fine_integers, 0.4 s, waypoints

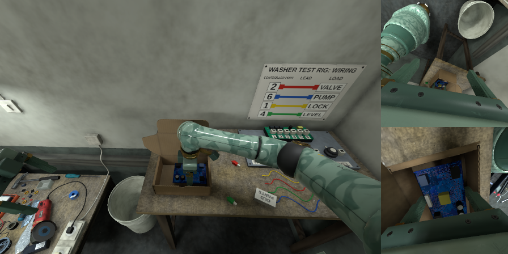R 458 -95 65, -1 2 -100, -96 26 1, 89. L 419 334 205, 0 -42 -91, 100 1 0, 110. Base. Head -13 42. Camera 130 -19 615, 72 -17 -67, -23 -97 0
45822,-9511,6461,-19063,24935,282,8917,41888,33352,20550,19785,19894,-4346,11000,0,0,0,-2324,7394

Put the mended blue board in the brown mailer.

45840,-9538,1954,-19011,24880,232,9917,41860,33306,20622,19784,19889,-4343,11000,-14,27,-3,-2301,7396
